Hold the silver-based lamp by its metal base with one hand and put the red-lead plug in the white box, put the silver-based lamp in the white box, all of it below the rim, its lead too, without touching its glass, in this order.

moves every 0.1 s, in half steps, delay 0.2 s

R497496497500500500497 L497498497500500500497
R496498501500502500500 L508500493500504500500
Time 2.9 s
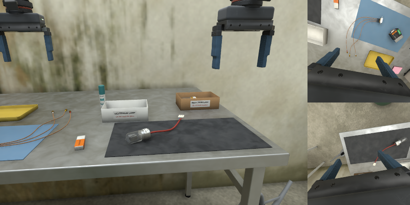C517 R550515364500600500401500484110e618453257 L404511397500600500401500484110e310471313

R492502509500504500491 L523504490500510500492
R484508522500506500500 L548510482500518500500
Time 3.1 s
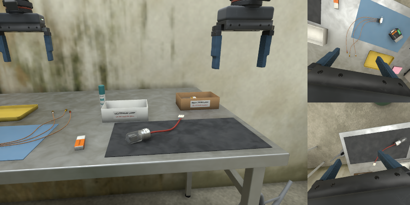C517 R550515364500600500401500484108e618453257 L404511397500600500401500484110e310471313

R478512533500510500493 L571516475500528500486
R472516538500512500500 L587520469500534500500e553512533
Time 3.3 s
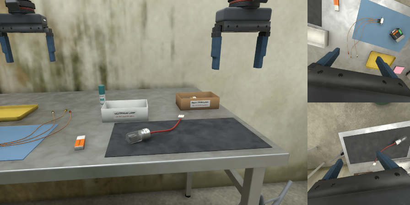C517 R549516366500600500401500486101e617452258 L407512396500600500401500488110e311472314

R470518542502514499493 L593522466500538500493e560510535
R467516545503514500500 L597522465502540499500e563514535
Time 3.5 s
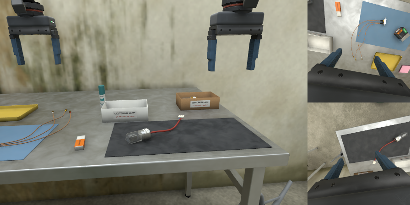C517 R547517370500600499401500489094e615449262 L415514393500600500400500499096e314473317

R467516545501514502493 L597522465502538499494e567518537
R467516545501514502500 L599524464500538500500e570524537
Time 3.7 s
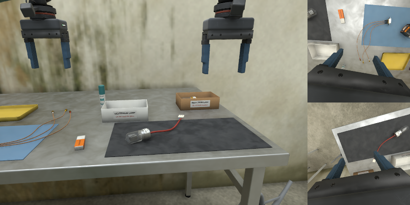C517 R544520374501600500400501494087e611445266 L425517390499600500401499513090e319473319

R469516543500514500492 L597522465500538500494e574520536
R467518545502514499500 L600526465499540498500e574522533
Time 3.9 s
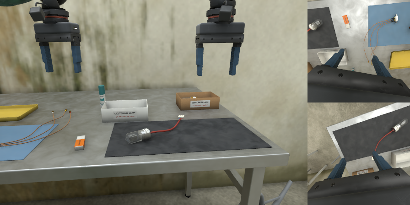C517 R541522379500600500400500499080e607442272 L435519387500600500404499526084e325474322

R469518546502514499494 L597520468500538497494
R469518546501516502500 L599522464502540499500
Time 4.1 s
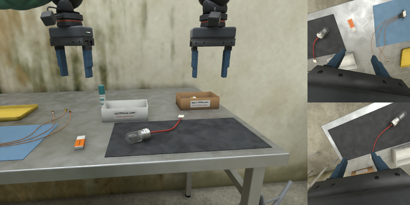C517 R538524384500600499400500504072e603440277 L446522384499600500408499540078e332475326

R467516545501516502493 L599522464502540499494
R469520543503514500500 L599528464500540500500e588524527
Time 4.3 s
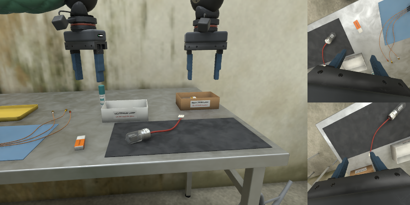C517 R535526389501600499400501509066e598437282 L456525381500600500414500552072e338477329

R470524542502512499494 L590530469500536500495e584524522
R472532541500512500500 L587536469500534500500e582528521
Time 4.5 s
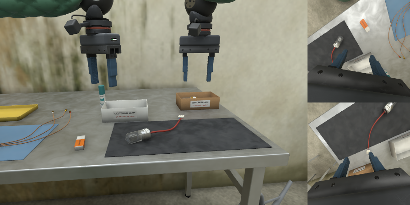C517 R531528394500600500401500515059e594436288 L466527377500600500423500564066e346479331

R472540538500512500497 L583544470502532499497e578538519
R477548531501512502500 L573552473502528499500e567540516
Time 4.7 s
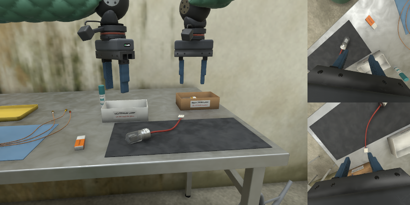C517 R529532399500600500402500519053e590435292 L476531374500600500432500573061e354480333

R478556527503510500500 L562558477500526500500e559542512
R484550522503508500500 L548552482500520500500
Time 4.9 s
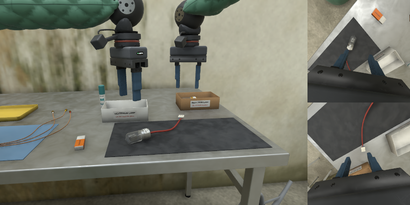C517 R526536403500600499403500524050e586436298 L484536372500600500440500580058e361482335

R489538512 L531540486502512499500
R494520505 L515522492502506499500
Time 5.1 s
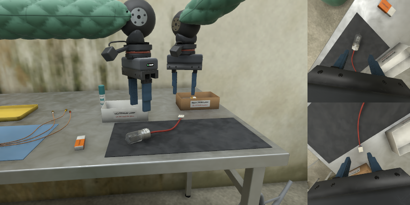C517 R524543406500600500404500527050e583437302 L491542370499600500448500585058e367486336

R496506501500500500497 L506506495
hold
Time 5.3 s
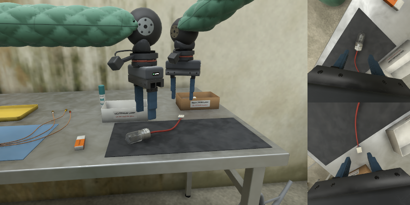C517 R523547407500600500404500528050e581438305 L493547369500600500451500587058e370488337

hold
hold
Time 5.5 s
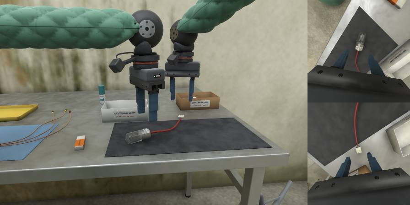C517 R523547407500600500404500528050e581439306 L494547369500600501451499587058e371489337

hold
hold
hold
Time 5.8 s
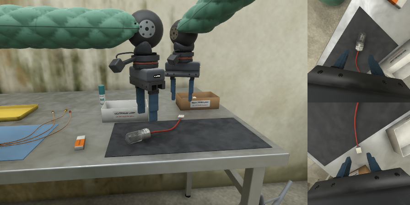C517 R523547407500600500404500528047e581439306 L494547369500600500451500587058e371489337

R496494495 L497496497
R496492495 L496494495
hold
R499494496 L497494497
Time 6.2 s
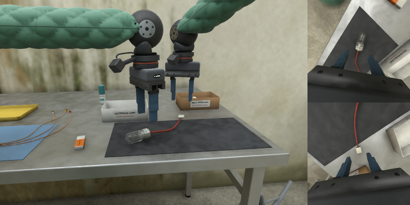C517 R523547407500600500404500528047e581439306 L494547369500600500451500587058e371489337

hold
hold
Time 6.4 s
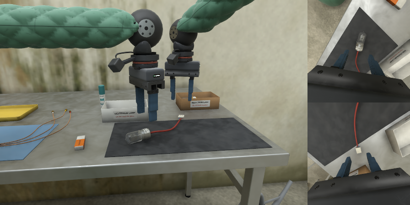C517 R523547407500600500404500528047e581439306 L493547368500600501451500587058e371489337

R499510498 L499508498
R499526498 L497520500
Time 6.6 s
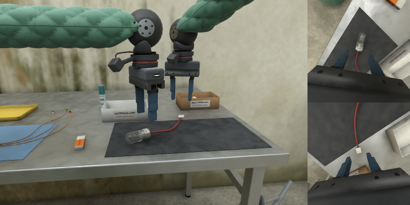C517 R523547407500600500404500528047e581439306 L493547368500600501451500587058e371489337

R498542501 L497536500
R498548501 L497542500
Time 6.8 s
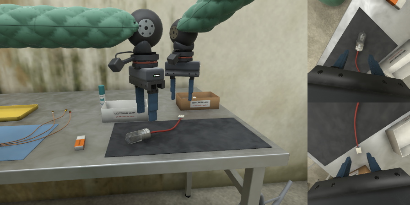C517 R523547407500600500404500528047e581439306 L493547368500600501451499587058e371489337

R499552498 L499548498
R499546496 L499544498e508532503
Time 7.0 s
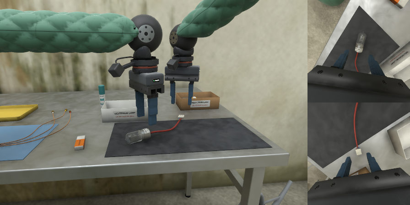C517 R523552407500600500404500528047e580441308 L493551369500600500451500587058e371491337

R499536496 L497536497e511526504
R499522498 L499522498e507520502
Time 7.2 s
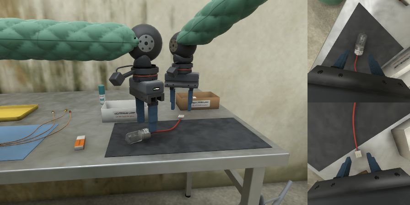C517 R523558407500600500404500528047e580443310 L493556369500600500451500587058e371495338

R499510498 L499510498
hold
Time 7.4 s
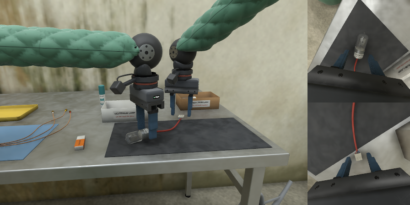C517 R523562407500600500404500528047e580444311 L493560369500600500451500587058e371496338

hold
R499496496500500500460 L497498497500500500460
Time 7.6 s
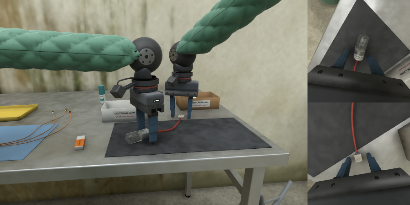C517 R523564407500600500404500528047e580445312 L493562369500600500451500587058e371497338

R497496497500500500460 L497498497500500500460
R499496498500500500460 L499498498500500500460
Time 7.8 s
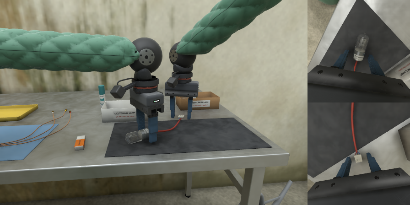C517 R523564407500600500404500528047e580445312 L493562369500600500451500587058e371497338

R499496498500500500461 L499496498500500500465
hold
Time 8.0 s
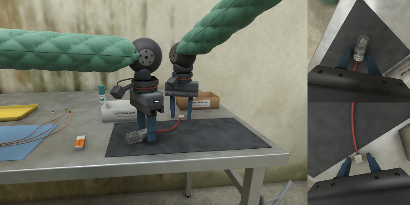C517 R523564407500600500404500528039e580445312 L493562369500600500451500587035e371497338

hold
hold
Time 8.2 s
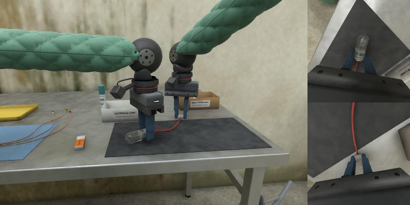C517 R523564407500600500404500528019e580445312 L493562369500600500451500587029e371497338

hold
R492482499502498499500 L496482498500496500500
R483466502502494499500 L493466498500494500500
R471448504500490500500 L487448498500492500500
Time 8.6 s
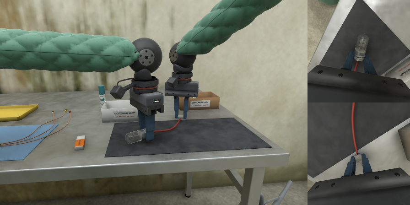C517 R523564407500600500404500528019e580445312 L493562369500600500451500587029e371497338

R464438505500486500500 L483438496500488500500
R453434510500480500500 L479434497500484500500e488470495
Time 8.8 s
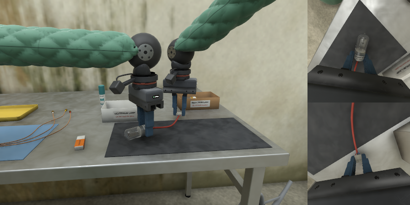C517 R521560408500600500403500525019e579444312 L492558369500600500449500586029e370496338

R444440512500476500500 L476442497500482500500
R430456514500472500500e472520538 L472456501500478500500
